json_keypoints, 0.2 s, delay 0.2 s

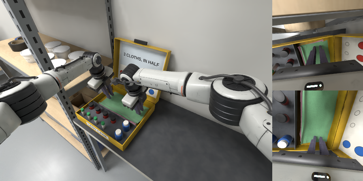R 589 9 38, 20 -13 -97, 83 -51 24, 15. L 692 180 38, 20 -13 -97, 83 -51 24, 14. Base. Head 3 41. Camera 154 4 553, 75 4 -66, 5 -100 0
{"right": {"points": [564.7, 24.1, 154.5, 574.3, 17.5, 33.8, 602.9, 0.0, 42.0]}, "left": {"points": [667.5, 195.0, 154.9, 705.7, 171.0, 42.4, 677.6, 188.2, 34.3]}, "base": [0.0, 0.0, 0.000], "head": [0.051, 0.720]}

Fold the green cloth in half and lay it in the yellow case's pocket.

{"right": {"points": [565.7, 23.4, 148.8, 575.7, 16.9, 28.1, 604.3, -0.6, 36.4]}, "left": {"points": [668.4, 193.8, 147.9, 707.1, 170.0, 35.6, 679.0, 187.2, 27.4]}, "head": [0.050, 0.720]}
